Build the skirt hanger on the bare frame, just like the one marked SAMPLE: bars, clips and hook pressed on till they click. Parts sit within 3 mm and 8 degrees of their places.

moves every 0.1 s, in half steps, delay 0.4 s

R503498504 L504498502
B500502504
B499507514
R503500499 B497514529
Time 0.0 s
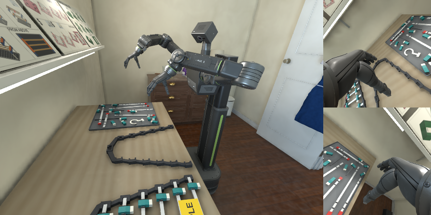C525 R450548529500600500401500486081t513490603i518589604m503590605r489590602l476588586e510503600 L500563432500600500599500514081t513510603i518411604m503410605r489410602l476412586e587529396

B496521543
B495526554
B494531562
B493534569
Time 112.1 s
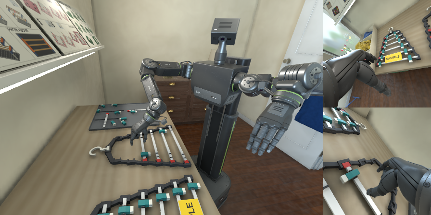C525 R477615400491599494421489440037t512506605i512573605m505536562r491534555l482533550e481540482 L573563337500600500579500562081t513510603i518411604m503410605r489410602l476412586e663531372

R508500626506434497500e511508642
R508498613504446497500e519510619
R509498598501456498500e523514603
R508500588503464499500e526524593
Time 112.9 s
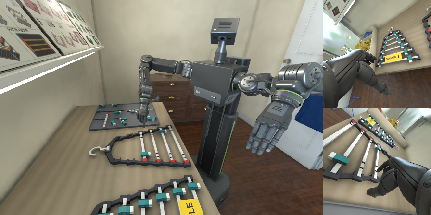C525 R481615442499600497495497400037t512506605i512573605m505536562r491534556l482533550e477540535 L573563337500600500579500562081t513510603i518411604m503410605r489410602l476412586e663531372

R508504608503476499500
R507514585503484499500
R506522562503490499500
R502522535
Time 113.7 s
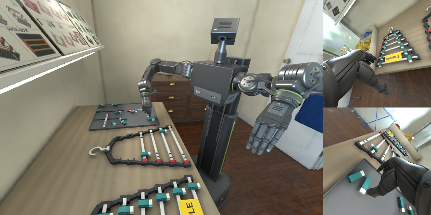C525 R483617475500600499526499403037t512506605i512573605m505536562r491534556l482533550e494549565 L573563337500600500579500562081t513510603i518411604m503410605r489410602l476412586e663531372

hold
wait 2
R502500501
hold
hold
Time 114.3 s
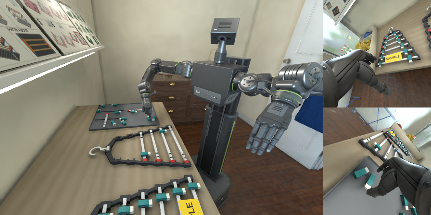C525 R483619477500600500527500404037t512506605i512573605m505536562r491534556l482533550e494550565 L573563337500600500579500562081t513510603i518411604m503410605r489410602l476412586e663531372

R502504501
R502508501
R501520503502500501500
R501528503
R501526503
R502516501t500501500i500497500
R502508501t500503500i500495500
Ri500494500
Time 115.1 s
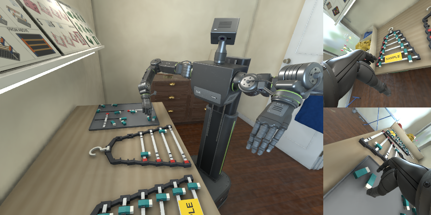C525 R484621477500600500527500404037t512506605i512573605m505536562r491534556l482533550e494550565 L573563337500600500579500562081t513510603i518411604m503410605r489410602l476412586e663531372

Rt500503500i500495500
Rt500503500i500495500
Rt500503500i500495500
Rt500499500i500499500
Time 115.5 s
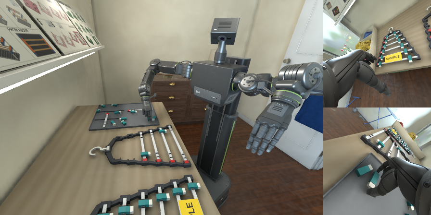C525 R483625477500600500527501404035t512506605i512571605m505536562r491534556l482533550e493550564 L573563337500600500579500562081t513510603i518411604m503410605r489410602l476412586e663531372

Rt501505500i501494500m500500499r500500499
Rt501512499i502489499m500500497r500500497l500500498
R502494501t501516498i502486498
R502484501m500500497l501500498
R503464495500504500500t501517498i501484497m500500497r500500498l501501498
R505448482500510500500r500500498
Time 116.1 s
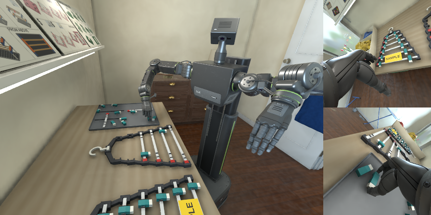C525 R484625477500600500527501404030t512508605i512566605m505536562r491534555l482533550e493550564 L573563337500600500579500562081t513510603i518411604m503410605r489410602l476412586e663531372

R509446457500522500500m500500497r500500498l500500498
R515456433500536500500r500500498l500500498
R520472415500544500500
R521484409498548499500m500500498r500501498l500500498e449484425
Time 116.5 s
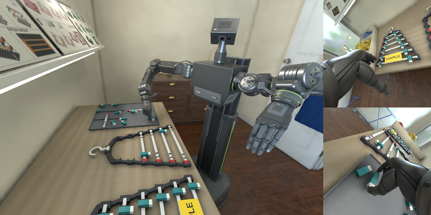C525 R484622477500600500526501404028t513510605i513565606m505537558r491534553l482533547e493550564 L573563337500600500579500562081t513510603i518411604m503410605r489410602l476412586e663531372

R524494404498550499500e443486411
R525496398498554499500
R527498385497560501500m500501498r500501498l500501499
R529498373497568501500
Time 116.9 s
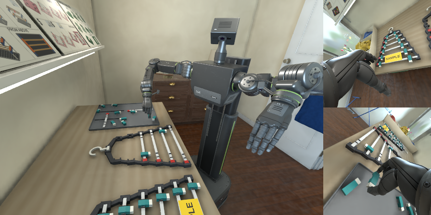C525 R486615467500600502508502400028t513510605i513564605m505537556r492534550l482534545e489548559 L573563337500600500579500562081t513510603i518411604m503410605r489410602l476412586e663531372

R531498360497574501500
R534498355497578501500e480526297
R535498353497578501500e507504282
R536500354497578501500e535474276
